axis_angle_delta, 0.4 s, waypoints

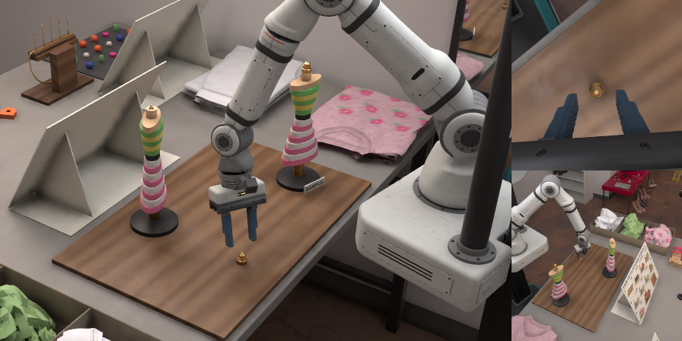R 359 322 74, -24 9 -97, 34 94 0, 44. Camera -638 1394 1144, 57 -63 -52, -73 -69 4

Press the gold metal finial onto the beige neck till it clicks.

position: -0.4 0.1 -1.2
